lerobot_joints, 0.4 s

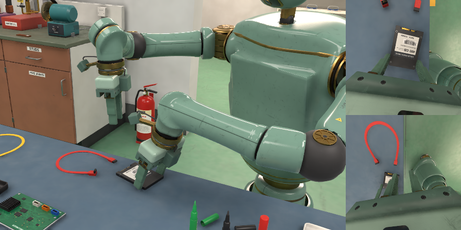R joints 98 31 -71 87 -140 133 53, 552 -154 117, -5 5 -100, -71 -70 0, 30. L joints 87 21 -79 92 -130 91 -32, 540 3 15, 10 -32 -94, -96 -28 0, 69. Torso joints 236. Camera 924 621 484, -54 -75 -39, -82 57 4
{"right_j1.pos": 97.7, "right_j2.pos": 30.7, "right_j3.pos": -71.4, "right_j4.pos": 87.4, "right_j5.pos": -139.7, "right_j6.pos": 132.5, "right_j7.pos": 53.2, "right_grip.pos": 27, "left_j1.pos": 87.0, "left_j2.pos": 21.1, "left_j3.pos": -78.7, "left_j4.pos": 92.1, "left_j5.pos": -129.8, "left_j6.pos": 91.2, "left_j7.pos": -31.9, "left_grip.pos": 63, "t1.pos": 235.6}

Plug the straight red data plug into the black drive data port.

{"right_j1.pos": 90.7, "right_j2.pos": 27.3, "right_j3.pos": -69.5, "right_j4.pos": 81.5, "right_j5.pos": -143.1, "right_j6.pos": 125.1, "right_j7.pos": 78.2, "right_grip.pos": 27, "left_j1.pos": 87.1, "left_j2.pos": 20.8, "left_j3.pos": -79.0, "left_j4.pos": 91.6, "left_j5.pos": -129.8, "left_j6.pos": 91.6, "left_j7.pos": -32.0, "left_grip.pos": 54, "t1.pos": 235.6}
